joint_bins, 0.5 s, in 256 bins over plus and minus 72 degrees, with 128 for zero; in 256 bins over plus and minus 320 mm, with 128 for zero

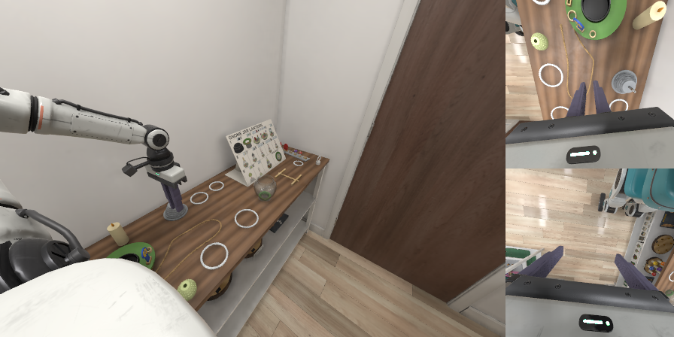R joints 153 69 -115 122 -53 107 -126, 295 -304 376, 0 0 -100, 0 100 0, 128. L joints 14 118 -40 107 112 -61 9, 299 546 159, 0 0 -100, -18 98 0, 18. Torso joints 398. Base. Head 40 32. Camera 138 57 589, 65 55 -53, 64 -77 0

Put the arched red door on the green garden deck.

128 128 128 128 128 128 128 255 128 128 128 128 128 128 128 36 128 177 128 128 128 128
